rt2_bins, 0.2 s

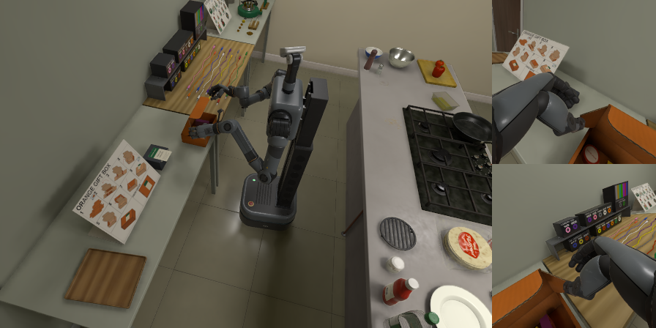R 501 -155 1051, 76 32 -57, 47 -87 13, 29, tips 17 24 123, 26 70 125, 6 71 125, -15 70 121. L 535 157 1049, 66 -49 -57, -66 -74 -13, 30, tips 17 -23 124, 26 -70 125, 6 -70 125, -15 -70 121. Base. Camera 181 1247 2161, 2 -62 -78, -99 -13 7

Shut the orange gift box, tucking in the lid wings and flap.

0 140 134 120 129 130 127 177 128 128 128 128 128 128 128 128 128 128 128 128 138 121 121 128 130 129 174 128 128 128 128 128 128 128 128 128 128 128 128 128 128 128
